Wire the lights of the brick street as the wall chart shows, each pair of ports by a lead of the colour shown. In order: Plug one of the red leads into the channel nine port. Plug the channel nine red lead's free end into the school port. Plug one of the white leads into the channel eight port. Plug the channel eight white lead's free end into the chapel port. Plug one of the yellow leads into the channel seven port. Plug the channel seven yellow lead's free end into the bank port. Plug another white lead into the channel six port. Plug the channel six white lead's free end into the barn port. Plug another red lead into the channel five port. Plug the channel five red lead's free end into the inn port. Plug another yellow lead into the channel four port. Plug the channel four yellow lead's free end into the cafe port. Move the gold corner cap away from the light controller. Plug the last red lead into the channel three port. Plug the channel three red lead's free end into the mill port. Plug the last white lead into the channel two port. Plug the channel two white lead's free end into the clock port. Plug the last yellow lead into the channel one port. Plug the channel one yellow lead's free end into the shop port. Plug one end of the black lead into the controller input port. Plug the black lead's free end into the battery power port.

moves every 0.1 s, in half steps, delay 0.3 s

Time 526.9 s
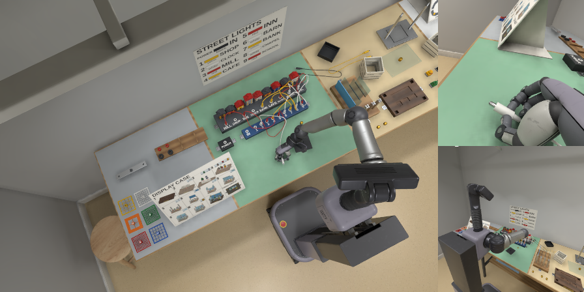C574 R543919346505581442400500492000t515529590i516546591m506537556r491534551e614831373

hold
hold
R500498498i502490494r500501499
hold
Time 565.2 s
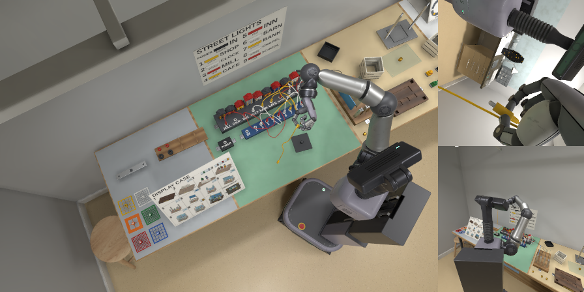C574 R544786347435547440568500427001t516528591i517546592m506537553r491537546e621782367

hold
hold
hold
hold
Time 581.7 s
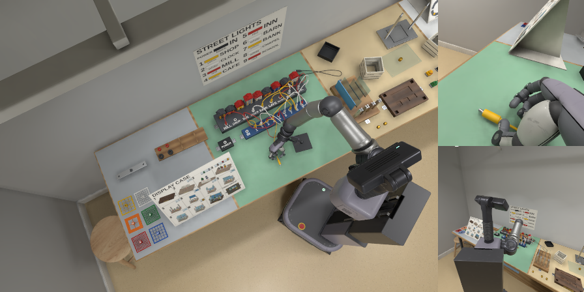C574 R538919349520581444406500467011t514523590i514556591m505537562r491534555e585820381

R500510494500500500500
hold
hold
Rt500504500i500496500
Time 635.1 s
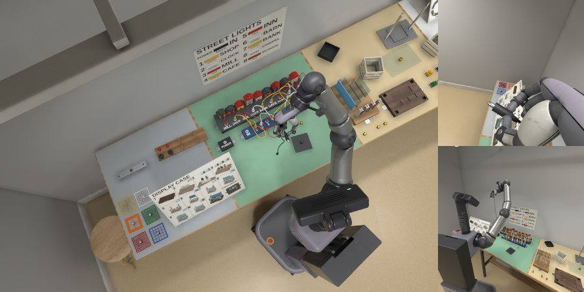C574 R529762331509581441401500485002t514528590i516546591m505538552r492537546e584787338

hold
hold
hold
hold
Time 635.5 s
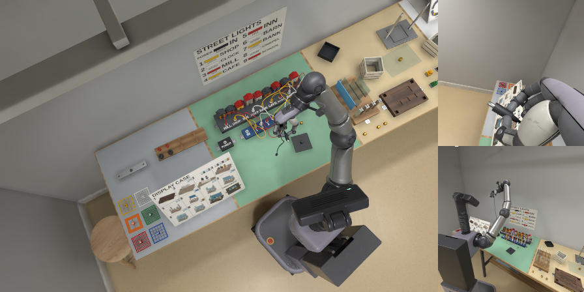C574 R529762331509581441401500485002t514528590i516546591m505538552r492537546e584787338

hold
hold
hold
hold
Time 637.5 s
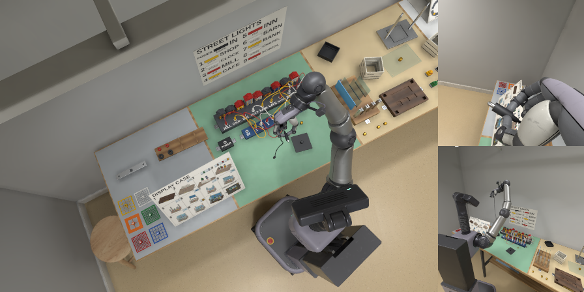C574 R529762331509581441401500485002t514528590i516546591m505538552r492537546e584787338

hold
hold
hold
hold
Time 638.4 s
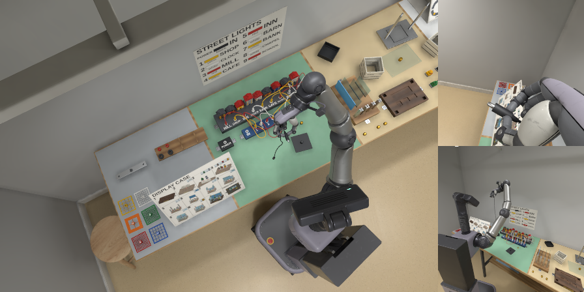C574 R529762331509581441401500485002t513528590i516546591m505538553r492536547e584787338

R504572498538480508500
R506586498544478510500
R506594496547476512500t502512494i503488492
R506598496549476516500t502514493i503487490
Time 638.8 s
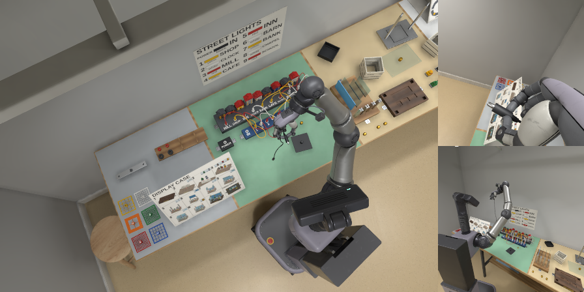C574 R529767332510586449402500481002t513528590i516546591m505538553r492536547e588789340

R506598496549474518500t502516492i503485489e561546527
R506598498549474518500t503518490i504483487e559550525
R506598500549474520500t503520488i504482485
R504598504547474522500i504481485
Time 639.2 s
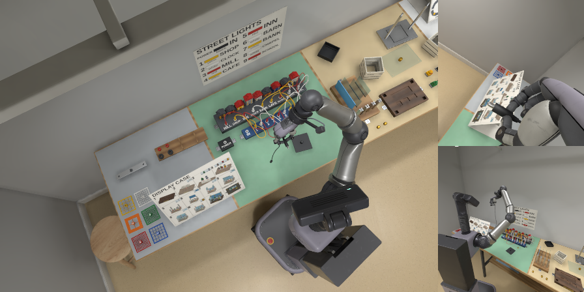C574 R530784333508597477406500467002t513528590i516546591m505538553r492536547e598794345

R501598512547470524500
R497598524547466526500t504520488
R490598538545464530500
R486598549545460532500
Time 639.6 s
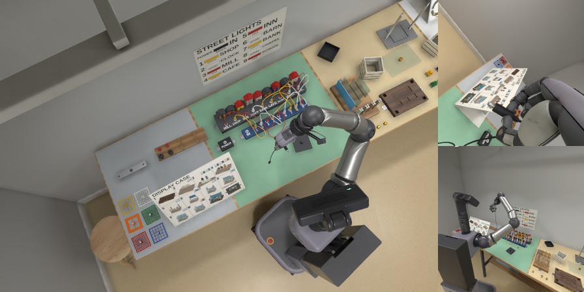C574 R531801334497600505412500453001t513529590i516546591m505538553r492536547e607802349

R483600555542460534500t504518489i504482486
R483600559540460536500t503515492i503485489
R481602563538462540500t502511494i502488492m500500499r500501499
R481604567536466542500t502509496i502490494
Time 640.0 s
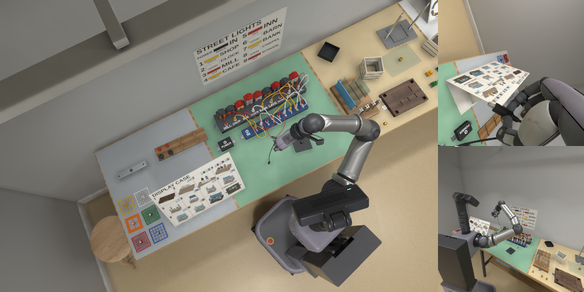C574 R529817342476593527424500435001t513529590i516546591m505538553r492536547e616813351

R481608569534470544500
R481612571534476544500t502510495i502490493
R477614571532482544500t503513493i503488491m500500501r500499501
R475612571530490543500t503515492i503486490
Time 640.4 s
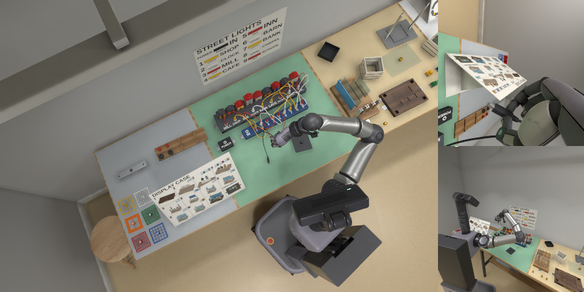C574 R525834353449578538440499420002t513528590i516546591m505538552r492537546e625826351

R467608569524504539500t503517491i504484489
R461602566518516535500t503519489i504483487
R453596560513532529500t504521487i505481485
R449590556509540524500
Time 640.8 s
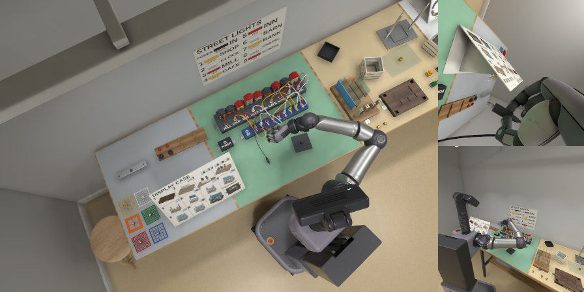C574 R520852365428555542448499414001t513528590i516546591m505538553r492536547e632836348

R454570542505538518500
R461550526501528514500
R469532517501522512500e459460522
R477526515500518510500t503519489i504483486e459448520
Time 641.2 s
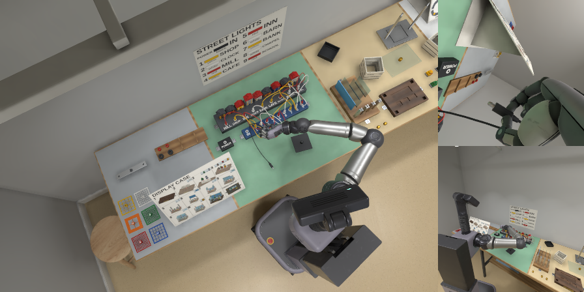C574 R513867376429540558435495424001t513529590i516546591m505538553r492536547e630839350

R481524517502518508500t503514492i503486490m500500499r500501499e453448520
R481528521500520508500t503513493i503487491
R469546529498530510500t502511494i502489492
R458562538495540512500t502509496i502491494
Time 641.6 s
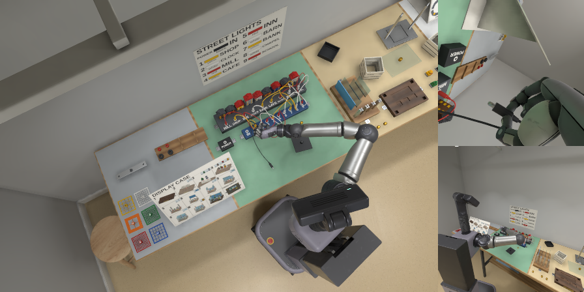C574 R508873379434536566427490432001t513529590i516546591m505538553r492536547e623835354

R454574538493546512500t502510495i502490493m500500501
R458574534490548508500t502513494i502488492r500500501
R469570525484546503500t503515492i503486490
R477564517478544499500t503517491i503485489
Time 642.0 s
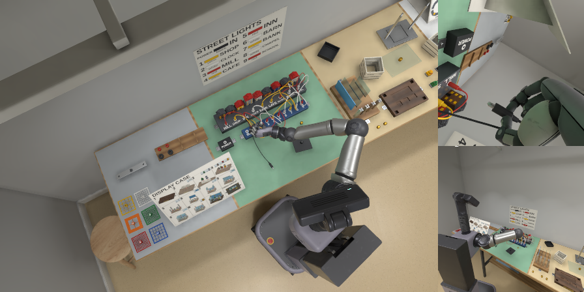C574 R503881385445533577417484447002t513528590i516546591m505538552r492537546e611828358

R481560513474542497500t503519489i503483487
R484558509472540497500t504521487i504481485
R486554507474538497500e440518501
R488546505476532499500t504519489i504483487e450520500
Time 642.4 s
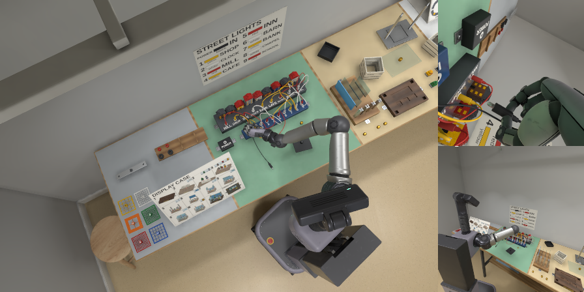C574 R498893390465540585407478472001t513528590i516546591m505538553r492537547e594829362

R492536504482524499500t503517491i503484489e468520501
R494522502488518499500t503512494i503488492m500500499r500500499
Rt502509496i502491494
hold
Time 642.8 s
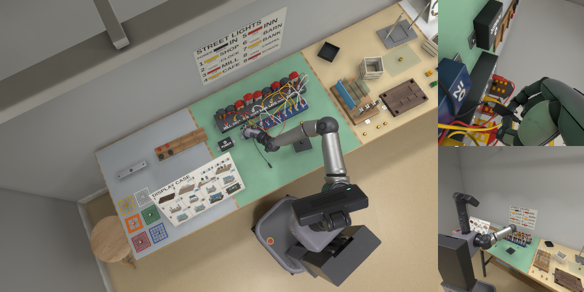C574 R497902392483553583403477495001t513529590i516546591m505538553r492537547e583832362

R498500498
hold
hold
hold
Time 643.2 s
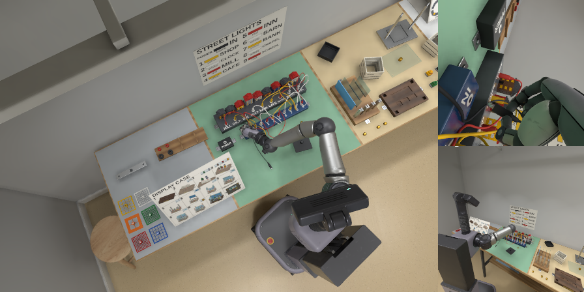C574 R497905392488556582403478502002t513528590i516546591m505538552r492537546e580833362

hold
R500498498
R502496500
hold
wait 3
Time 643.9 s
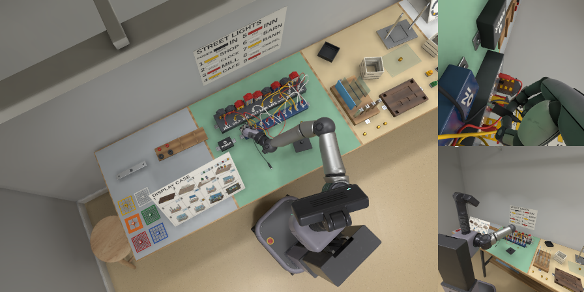C574 R497905392488556582403478502002t513528590i516546591m505538552r492537546e580833362

R500506494504500500500
R500514492508502498500
R500522490510502498500
R500526492510502498500
R500524492508502498500
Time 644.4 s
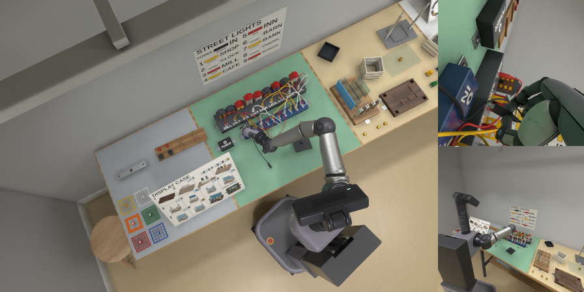C574 R497905392488556582403478501002t513528590i516546591m505538552r492537546e580833362

R500520496
R500514496
R500510498
hold
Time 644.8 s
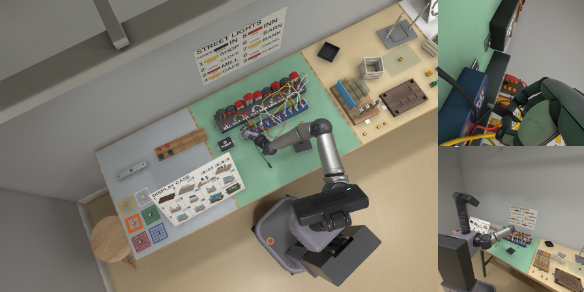C574 R497909391490551585402478501002t513528590i516546591m505538552r492537546e577837362

Rt503511495i502490494m500500501r500499501
Rt503513493i502488492
Rt503515492i503486491
Rt504517490i503484488
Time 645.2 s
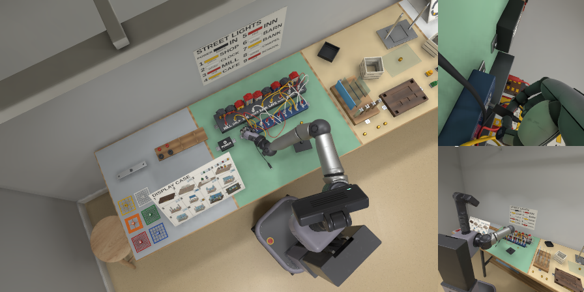C574 R497910391490550586402478502002t513528590i516546591m505538552r492537546e576838362

Rt504519489i503483487
Rt504521487i504481485
R498504496
R498506494
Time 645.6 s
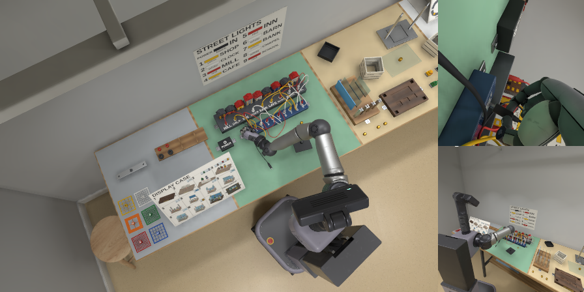C574 R497910391490550586402478502001t513528590i516546591m505538553r492536547e576838362

R496508492t505520487
R497510488
R497512486
R497514486
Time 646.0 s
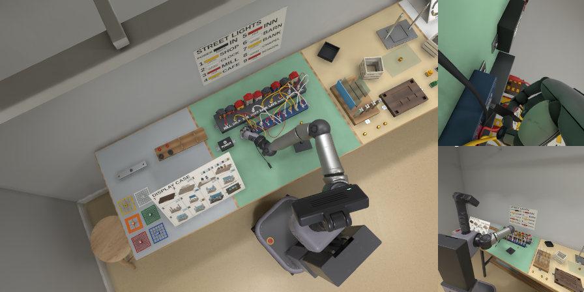C574 R497911391490550586402478502001t512529590i516546591m505538553r492536547e576838362

R498518490
R500518492498498500500
R500520494498498502500
R502522496498500502500t507521487i505479485
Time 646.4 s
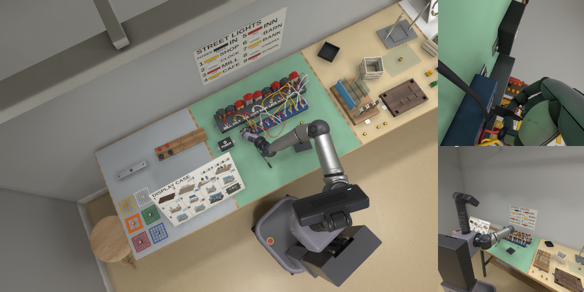C574 R497911390490550586402478502000t511529590i516546591m505538553r492536547e575839362

R502522496498500502500
R502518496
R502518496498500502500
R502520496
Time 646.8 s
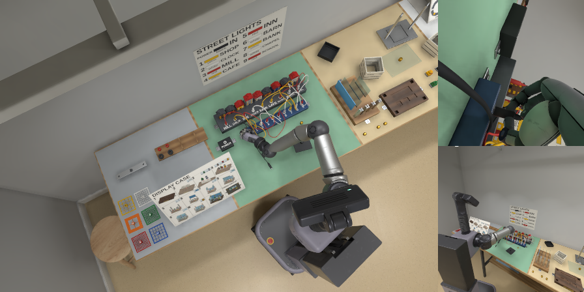C574 R496913390489550586403477501000t510530590i516546592m505538553r492536547e574840362

hold
hold
hold
R500508498
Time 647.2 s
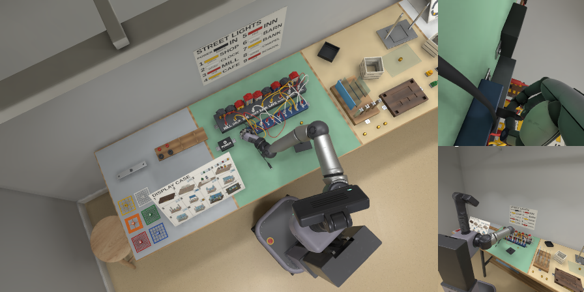C574 R496913390488550586403475502000t509530590i515547592m505538553r492536547e574841362

R500498500500500500500
R500494500
R502492500
R502492498
R502490498t508520487i505480485
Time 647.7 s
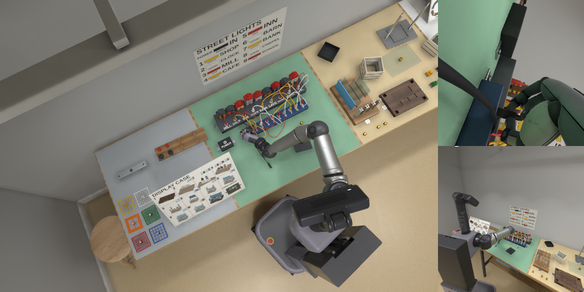C574 R496913390488550586403474502000t508530590i515547592m505538553r492536547e575841362

R500492498t507517490i504483488
Rt507520488i505481486
Rt507522486i505480484
Rt507523485i505479483
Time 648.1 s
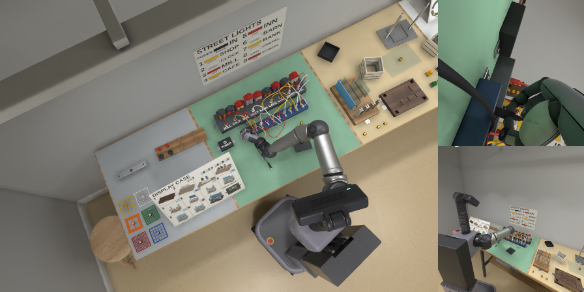C574 R497913390488550586403474502000t510529590i516546592m505538553r492536547e575840362

hold
hold
R500496496t503513494i502488493
R500498496t499500500i500499500
Rt500498500i500501500
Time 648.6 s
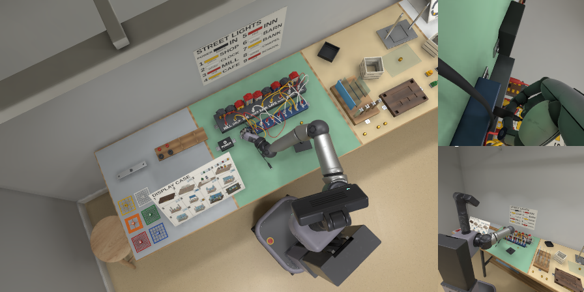C574 R497912390488550586403474502000t511529591i516546592m505538553r492536547e575840362

Rt500497499i499503499
R500494494t501497499i500504499
R500488490498500500500t501493499i499509499m500499502r500499502e514498503
R501476480494498500500t502495500m500499505r500499504
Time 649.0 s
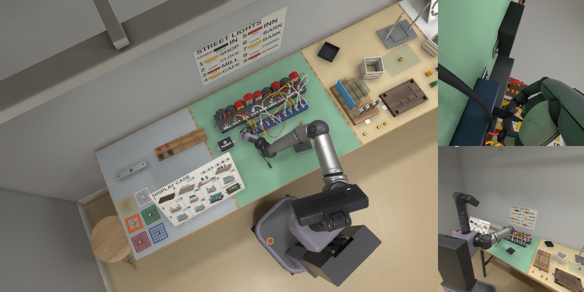C574 R496912390488549586403474502004t510527591i516547593m505538553r492536547e575840362

R499464470490496500500t503499500r500499504
R498448454484494501500i499501500m500500505r500499505
R497434440476494501500m500500505r500499504
R497420432472492501500r500499504
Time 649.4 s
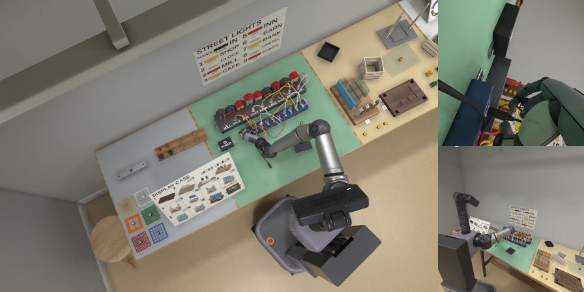C574 R497910388488551585403474502013t512521590i515555592m505537556r492535550e576840362

R497416432470492501500r500500502
R499426442476494501500
R498446458482496499500m500500501
R499468476
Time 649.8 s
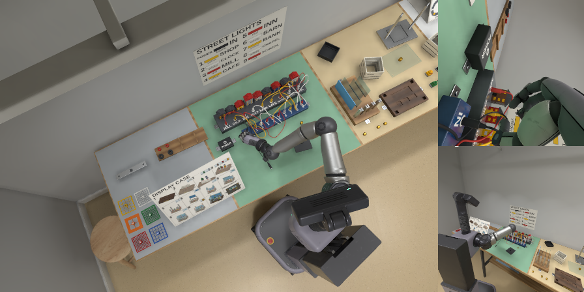C574 R496900379485562577403474502011t514523590i514556592m505537561r492534555e581831362

R499484488496498500500
hold
hold
hold
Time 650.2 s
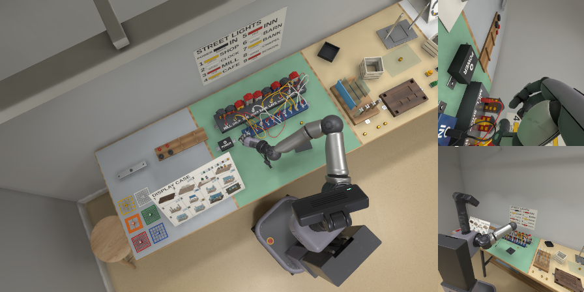C574 R496891372483569570403474502011t514523590i514556592m505537562r492534555e585823361

R502502496494496498500
R506506492488492497500e524504501
R515514487474482495500
R521520481462474490500
R529526475453466486500
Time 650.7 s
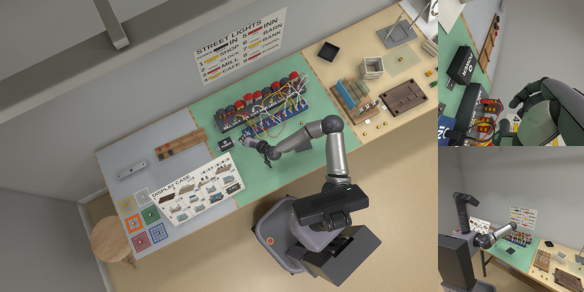C574 R496891372482570569403474501011t514523590i514556592m505537562r492534555e586823361

R531530471445462483500
R532530467439462481500
R532530467437462479500
R532528467437464477500
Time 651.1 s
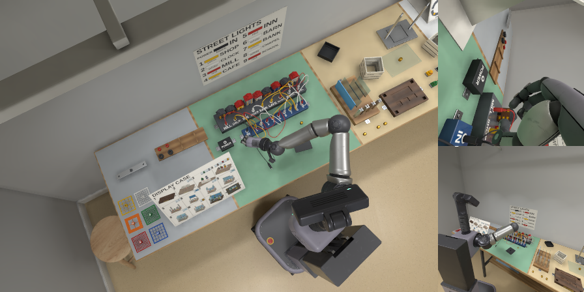C574 R499895369479582553402479493011t514523590i514556592m505537562r492534555e593822360

R533530470437464473500
R533530472437466469500
R533530470438466465500
R535532470438466463500
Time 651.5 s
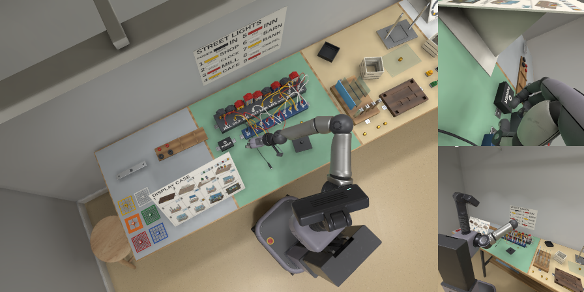C574 R505901363482597517404486478011t514523590i514556592m505537562r492534555e590813357

R536534466438468461500
R538534466442470461500
R538536464448474464500
R536534464459480470500
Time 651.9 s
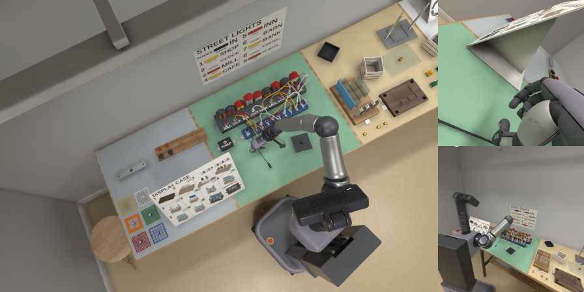C574 R511907357500598481407493463011t514523590i514556592m505537562r492534555e574810354

R534532466473486479500
R525524473485492487500
R519516481
R511508488
